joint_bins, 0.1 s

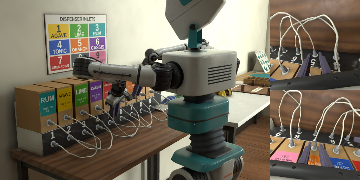R joints 105 29 -103 98 -99 69 -120, 566 -83 1024, 41 9 -91, -21 98 0, 30. L joints 100 45 -114 119 -119 54 -78, 507 129 946, 47 -21 -86, -21 92 -34, 30. Torso joints 402. Base. Camera -873 1179 1451, 74 -64 -21, -66 -75 -1

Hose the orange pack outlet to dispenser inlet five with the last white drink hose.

132 131 129 136 129 132 133 59 137 134 132 139 137 138 126 59 128 128 128 128
